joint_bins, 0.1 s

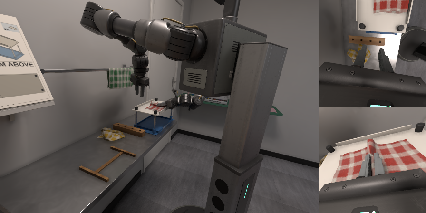R joints 58 24 -123 106 57 -47 -130, 543 -35 169, 83 46 -31, 48 -88 0, 10. L joints 108 35 -115 132 -60 -16 111, 459 190 284, 28 -17 -95, -92 -34 -21, 31. Torso joints 867. Base. Camera -382 667 487, 76 -58 -28, -59 -81 7

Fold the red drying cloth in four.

130 129 129 131 127 126 127 7 128 128 128 128 128 128 128 71 128 128 128 128
